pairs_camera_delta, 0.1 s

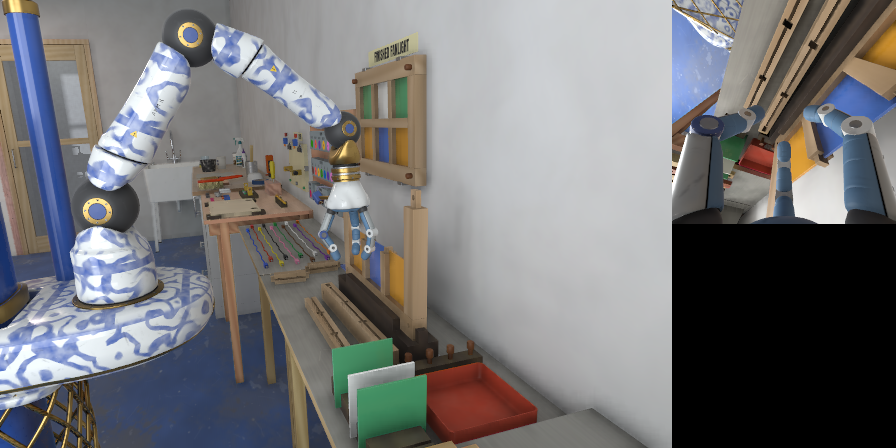R 34 58 964, 8 99 13, 96 -12 27, 51, tips 0 -33 146, 29 17 146, -29 17 146. Base. Camera 1263, -4 -97 -22

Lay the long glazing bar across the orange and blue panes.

position x=-18 y=+48 z=+19 rotation rx=+2.3 ry=-0.3 rz=+0.8 grip=+1 thumb thumb_x=+0 thumb_y=-1 thumb_z=+0 index index_x=+0 index_y=+0 index_z=+0 middle middle_x=+0 middle_y=+0 middle_z=+0 | base forward=+0 left=+0 turn_left=+0.0
